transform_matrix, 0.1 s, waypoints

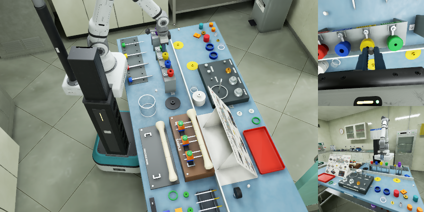R 185 -358 196, 0 0 -100, 97 26 0, 12. Base. Camera -1108 -520 1466, 56 10 -82, 10 -99 -5
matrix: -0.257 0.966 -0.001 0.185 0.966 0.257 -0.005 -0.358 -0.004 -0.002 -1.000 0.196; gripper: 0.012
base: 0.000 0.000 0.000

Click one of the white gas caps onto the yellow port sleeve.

matrix: -0.266 0.964 -0.002 0.168 0.964 0.266 0.000 -0.336 0.000 -0.002 -1.000 0.180; gripper: 0.000
